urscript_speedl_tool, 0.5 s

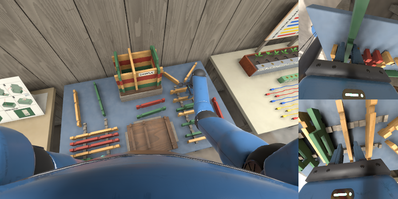R 286 849 490, 0 100 0, -23 0 97, 33. L -489 891 39, 31 95 6, -19 0 98, 23. Base. Head 0 62. Camera 927, 0 88 47, 100 0 0

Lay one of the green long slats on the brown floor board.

speedl(in_tool([0.000, 0.000, 0.000, 0.00, 0.00, 0.00]), a=5) # right
rq_move(164) # right
speedl(in_tool([-0.001, 0.000, -0.005, 0.01, -0.05, 0.00]), a=5) # left
rq_move(250) # left
set_base([0.000, 0.000, 0.000])
set_head([0.00, 0.00])
